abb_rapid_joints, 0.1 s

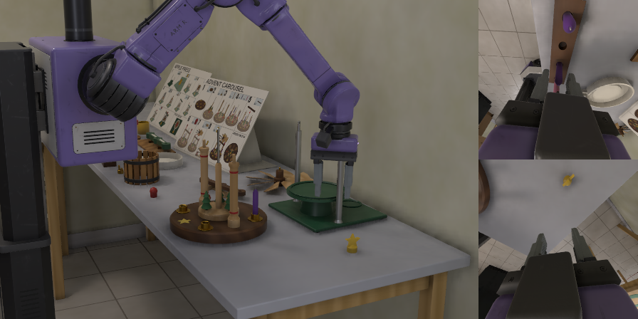R joints 145 17 -7 101 -1 -49 -44, 499 -360 172, 0 0 -100, 79 -62 0, 52. L joints 108 107 59 71 -53 -98 76, 262 703 75, -3 -17 -99, 99 -15 0, 36. Torso joints 755. Base. Camera -245 -1464 591, 41 87 -26, 90 -43 0
T_ROB_R: MoveAbsJ [144.6,16.5,-6.8,101.1,-1.1,-48.9,-43.9], vmax, fine, tool0;
T_ROB_R: g_MoveTo 51.6;
T_ROB_L: MoveAbsJ [108.0,106.8,58.6,70.9,-53.0,-98.3,75.5], vmax, fine, tool0;
T_ROB_L: g_MoveTo 36.4;
Set_torso [755.2];
Set_base [0.0,0.0,0.0];

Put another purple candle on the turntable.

T_ROB_L: MoveAbsJ [108.0,106.6,57.6,70.8,-53.2,-97.0,74.9], vmax, fine, tool0;
